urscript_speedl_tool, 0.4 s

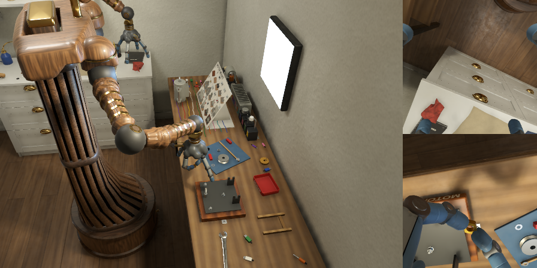R -5 1211 1179, 1 100 0, 71 -1 70, 13, tips 0 -16 162, 122 0 174, 0 16 162, -126 0 173. L -452 1039 2086, 0 100 0, -16 0 -99, 195, tips 0 110 179, 110 0 179, 0 -110 179, -110 0 179. Base. Camera 2166, 2 64 77, 100 -2 0

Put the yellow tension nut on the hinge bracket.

speedl(in_tool([-0.077, -0.027, 0.003, 0.01, 0.00, 0.08]), a=5) # right
rq_move(255) # right
set_thumb([0.000, 0.000, 0.000]) # right
set_index([0.000, 0.000, 0.000]) # right
set_middle([0.000, 0.000, 0.000]) # right
set_ring([0.000, 0.000, 0.000]) # right
speedl(in_tool([0.000, 0.000, 0.000, 0.00, 0.00, 0.00]), a=5) # left
rq_move(0) # left
set_thumb([0.000, 0.000, 0.000]) # left
set_index([0.000, 0.000, 0.000]) # left
set_middle([0.000, 0.000, 0.000]) # left
set_ring([0.000, 0.000, 0.000]) # left
set_base([0.000, -0.001, -0.001])
